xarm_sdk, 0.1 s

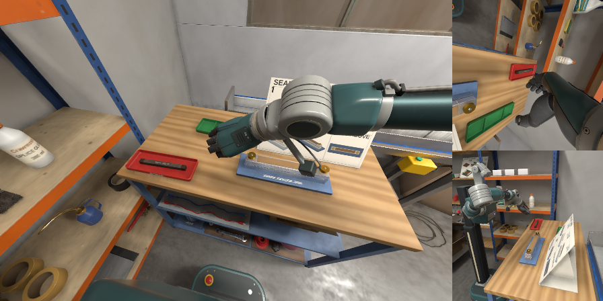R 423 61 221, 72 23 -65, -53 79 -31, 70, tips 15 4 124, 21 89 125, 4 89 126, -12 90 122, -28 91 109. Base. Camera 129 14 518, 65 14 -75, 21 -98 0
arm.set_servo_cartesian([423.0, 61.0, 220.6, -154.4, 43.9, -127.7])
arm.set_gripper_position(620)
arm.move_thumb(14.9, 4.4, 124.2)
arm.move_index(21.2, 89.5, 125.3)
arm.move_middle(4.0, 89.3, 125.5)
arm.move_ring(-12.3, 89.9, 121.9)
arm.move_little(-27.7, 91.0, 108.6)
base.move(0.0, 0.0, 0.0)

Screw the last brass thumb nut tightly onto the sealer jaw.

arm.set_servo_cartesian([416.4, 67.8, 228.9, -149.2, 47.5, -110.1])
arm.set_gripper_position(615)
arm.move_thumb(14.9, 5.3, 124.5)
arm.move_index(21.0, 88.9, 125.5)
arm.move_middle(4.3, 88.7, 125.2)
arm.move_ring(-12.3, 90.0, 121.9)
arm.move_little(-27.7, 90.9, 109.0)
